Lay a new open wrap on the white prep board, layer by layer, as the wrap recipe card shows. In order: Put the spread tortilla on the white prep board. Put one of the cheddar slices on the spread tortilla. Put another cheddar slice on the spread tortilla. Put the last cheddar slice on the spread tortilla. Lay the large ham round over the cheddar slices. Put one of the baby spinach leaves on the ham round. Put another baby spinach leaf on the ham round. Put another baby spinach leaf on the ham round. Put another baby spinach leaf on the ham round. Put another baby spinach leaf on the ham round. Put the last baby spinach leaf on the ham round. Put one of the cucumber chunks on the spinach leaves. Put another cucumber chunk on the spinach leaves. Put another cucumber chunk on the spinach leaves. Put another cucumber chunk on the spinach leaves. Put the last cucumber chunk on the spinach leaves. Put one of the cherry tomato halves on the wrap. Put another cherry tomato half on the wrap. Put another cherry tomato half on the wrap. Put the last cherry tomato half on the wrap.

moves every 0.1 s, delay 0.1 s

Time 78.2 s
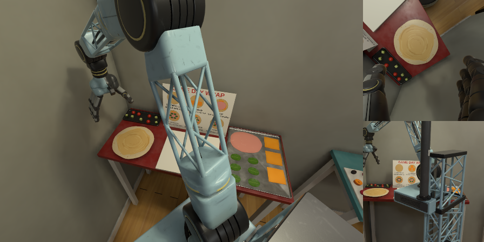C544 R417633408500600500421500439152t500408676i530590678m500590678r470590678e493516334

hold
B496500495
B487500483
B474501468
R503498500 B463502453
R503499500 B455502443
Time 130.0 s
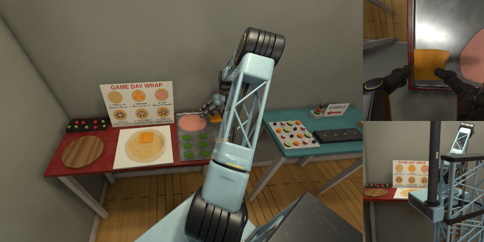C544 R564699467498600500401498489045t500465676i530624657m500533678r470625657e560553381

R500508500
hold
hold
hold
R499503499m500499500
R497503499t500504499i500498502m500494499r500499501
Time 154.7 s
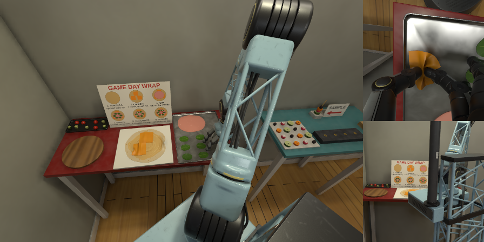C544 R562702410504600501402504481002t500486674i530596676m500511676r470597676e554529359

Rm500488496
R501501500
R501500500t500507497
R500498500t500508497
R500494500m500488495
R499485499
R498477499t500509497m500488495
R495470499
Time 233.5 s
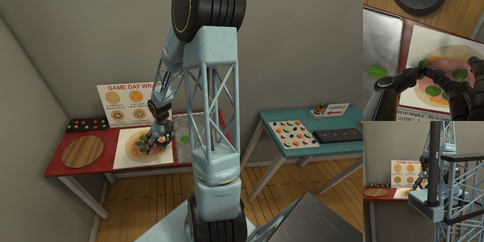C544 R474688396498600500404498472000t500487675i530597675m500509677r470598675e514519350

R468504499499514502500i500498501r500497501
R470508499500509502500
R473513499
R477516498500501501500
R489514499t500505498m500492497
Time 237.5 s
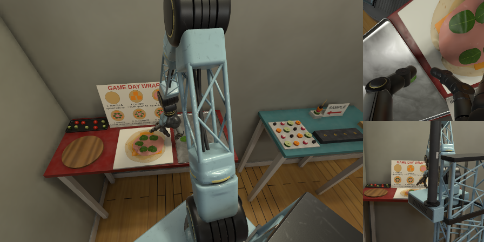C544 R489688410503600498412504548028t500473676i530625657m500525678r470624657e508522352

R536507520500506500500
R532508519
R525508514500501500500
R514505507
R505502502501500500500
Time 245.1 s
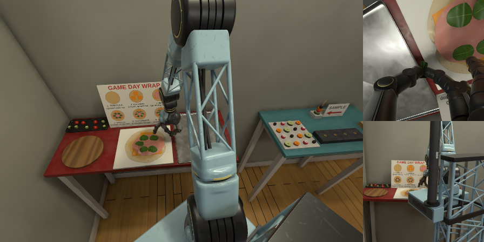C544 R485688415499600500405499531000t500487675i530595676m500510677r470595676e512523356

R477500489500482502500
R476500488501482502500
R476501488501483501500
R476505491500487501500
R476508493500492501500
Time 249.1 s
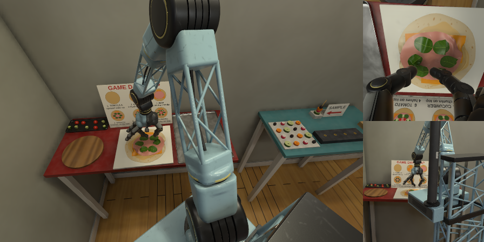C544 R457682406500600500400500490025t500475676i530624657m500523678r470625657e503522351

B501500500
B509500500
B524500499
B539499493
B548499488
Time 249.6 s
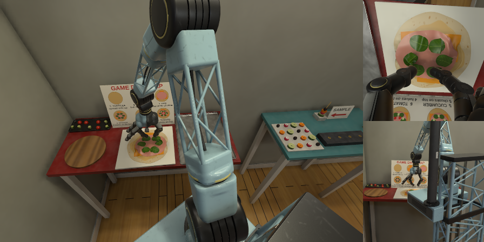C544 R457682407500600500400500490025t500474676i530624657m500523678r470625657e502522352

B550499490
B546498491
B535498492
B520498495
hold
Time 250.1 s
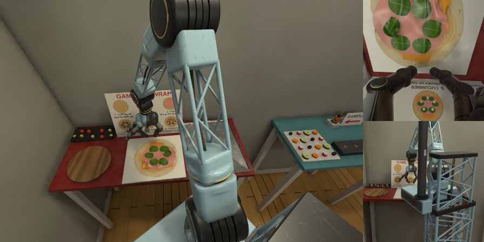C544 R458683406501600500400501491025t500474676i530624657m500523678r470625657e503522350

hold
hold
hold
hold
hold
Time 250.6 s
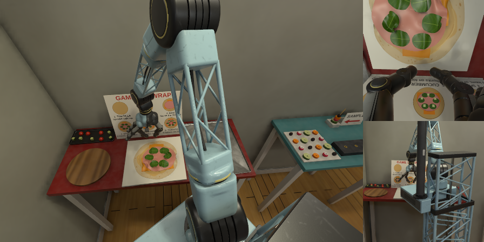C544 R457682406500600500400500490025t500474676i530624657m500523678r470625657e503522351

hold
hold
hold
R487500499500495501500 B500500500
R474501498499490501500
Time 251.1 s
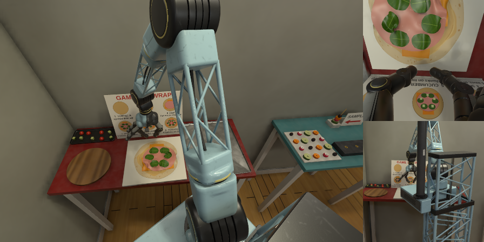C544 R457682406500600500400500490025t500474676i530624657m500523678r470625657e503522351

R463502498499486501500
R458502497498484502500
R457501497498483502500
R459501498499483502500
R460501498499483502500
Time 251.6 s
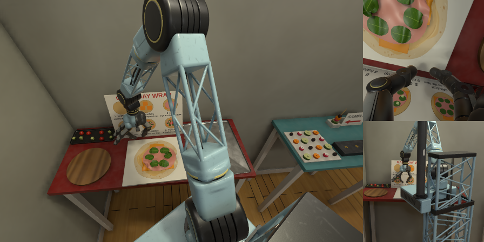C544 R438683405498600497406497465025t500474676i530624657m500523678r470625657e497527357

R462501498498483502500
R463502499498482503500
R464502498498482503500
R465501499499483502500
R466501499499484502500
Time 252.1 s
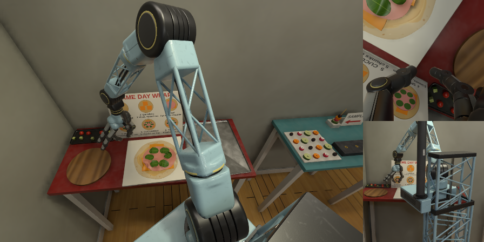C544 R418684404496600493423492437025t500474676i530624657m500523678r470625657e491535364

R463502499499485502500
R458502500499487502500
R452501500499489502500
R449502500499490501500
R448502502499488502500
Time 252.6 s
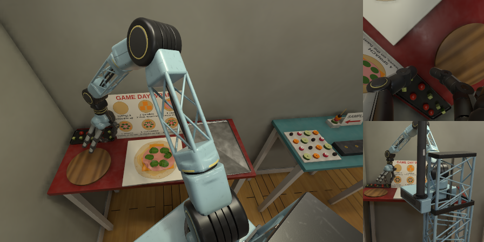C544 R396684404496599489443489419025t500474676i530624657m500523678r470625657e482545371

R449502504499486502500
R451502506499485502500
R451503506499484502500
R451506506499486502500
R453509505500490502500
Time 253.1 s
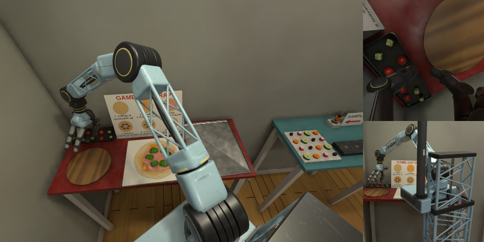C544 R369685406497599485466485407025t500474676i530624657m500523678r470625657e466563377

R460510502
R469508500501499501500
R483505500
hold
hold
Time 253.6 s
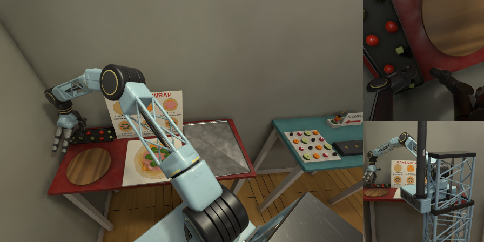C544 R350690407497599484476484404025t500474676i530624657m500523678r470625657e452578376

hold
hold
hold
R500511501
R500522502
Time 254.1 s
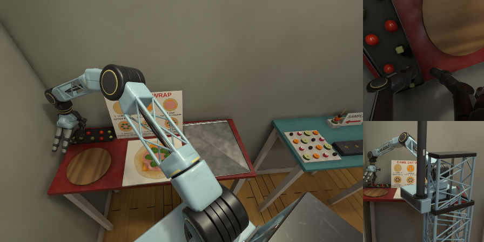C544 R350690407496599485475485404025t500474676i530624657m500523678r470625657e452578376

R500526502
R501521500
R501511493
R502504486
R502500482
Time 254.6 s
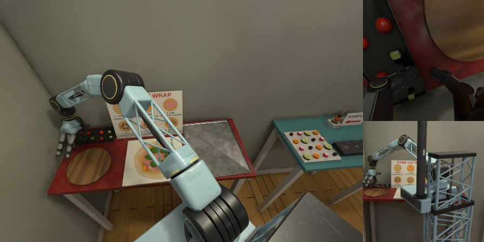C544 R350700405496599485475484404025t500474676i530624657m500523678r470625657e450583377

R502500481
R502500482
R502500484
R501497491
R500496499
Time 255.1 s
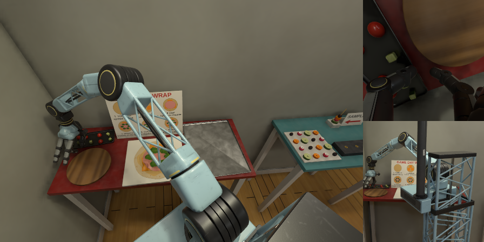C544 R351700397496599485475485404026t500474676i530624657m500523678r470625657e451577375

R500497502
hold
hold
hold
R499489501
R497480505500499500500
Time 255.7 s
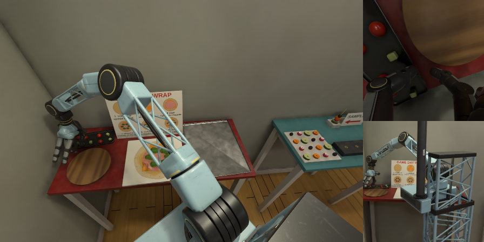C544 R351699397496599485475485404026t500474676i530624657m500523678r470625657e451577375

R490481516504497499500
R483490526507494498500
R482497526508494498500
R487499520506496499500
R493498511504498500500
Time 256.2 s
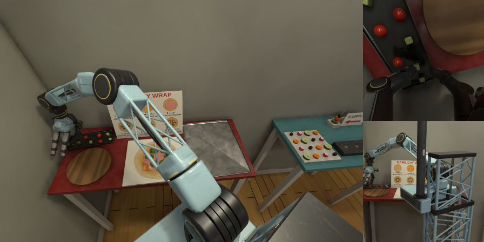C544 R345692406499600492482492402026t500474676i530624657m500523678r470625657e447580372

R498500504502499500500
hold
hold
R501507500
R501515499
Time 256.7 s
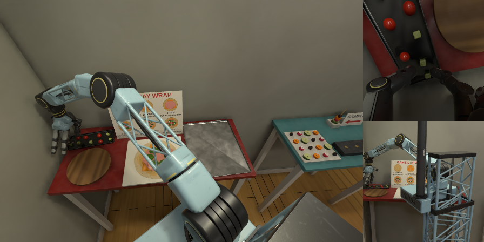C544 R343692409499600496484495401026t500474676i530624657m500523678r470625657e444581371

R501517499
R500515500
R500514500
R500513500
R501507500
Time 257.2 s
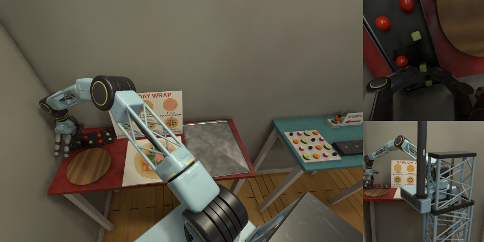C544 R343700409499600496484496401026t500474676i530624657m500523678r470625657e443585372

hold
hold
hold
Rt500503500m500497500
Rt500505500m500496500
Rt500505500m500496500
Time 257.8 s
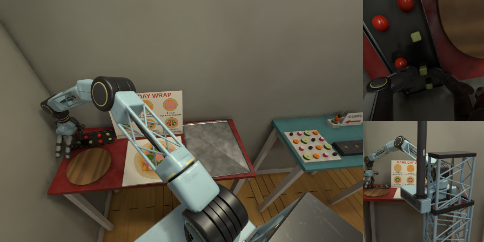C544 R344702409499600496484496401025t500475676i530624657m500523678r470625657e443586372

Rt500505500m500496500
Rt500505500m500496500
Rt500505500m500496500
Rt500501499m500498499
Rt500503498i500499502m500493497r500498501
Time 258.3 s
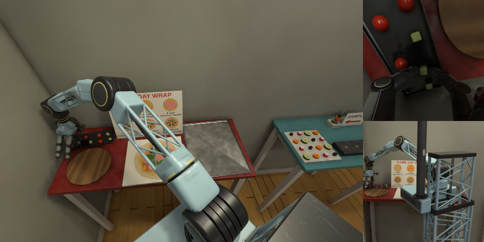C544 R344702409499600496484496401014t500481676i530624657m500518678r470625657e443586372

Rt500506497i500496504m500488495r500494505
Rt500508497i500493506m500487495r500491508
R500500500i500493506r500492506
Ri500492506m500489496r500494504
Ri500492506r500495504
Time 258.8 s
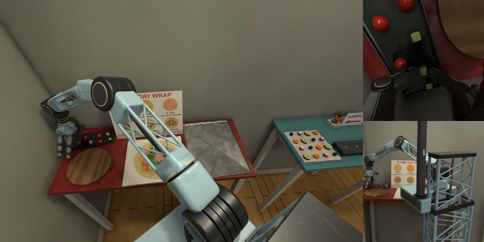C544 R344702409499600496484496401011t500482675i530619662m500516677r470614666e443586372

Ri500492506r500493505
Ri500492505r500493504
R500493500i500492505r500498501
R501482499i500492505r500500499
R509475498i500492504r500497501
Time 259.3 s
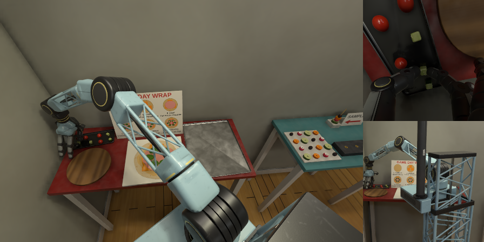C544 R344701409499600496484496401011t500482675i530606671m500516677r470605672e443585372

R524477496i500495503r500495503
R539484494i500497502r500493504
R549491492i500497501r500494503e537462507
R554496490i500499500r500497501
R555498491i500499500r500498501
